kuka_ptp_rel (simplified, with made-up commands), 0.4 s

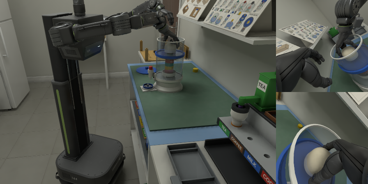R joints 101 -11 -93 64 76 -63 47, 539 220 283, 0 0 -100, 82 57 0, 81, tips 13 -7 104, 20 87 105, 6 86 105, -8 33 54, -18 33 49. L joints -10 88 35 106 111 -58 -17, 483 378 393, 31 -20 -93, -78 50 -37, 48, tips 13 -9 104, 20 -69 105, 5 -70 105, -9 -34 56, -18 -33 50. Torso joints 740. Base. Camera 814 -1079 603, -32 84 -43, 94 35 -1

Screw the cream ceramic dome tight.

R: PTP_REL {A1 -5.00, A2 -4.96, A3 9.48, A4 -20.11, A5 23.51, A6 -6.58, A7 -61.11}
R: GRIP(72.8)
R: SET_thumb({thumb_x -0.2, thumb_y 5.8, thumb_z -0.5})
R: SET_middle({middle_x -1.0, middle_y -5.2, middle_z 0.0})
R: SET_ring({ring_x 0.1, ring_y 0.6, ring_z 1.1})
R: SET_little({little_x 0.3, little_y 0.0, little_z 0.9})
L: PTP_REL {A1 0.13, A2 -0.05, A3 0.14, A4 -0.12, A5 0.08, A6 -0.27, A7 -0.04}
L: GRIP(48.0)
SET_torso({t1 -1.3})
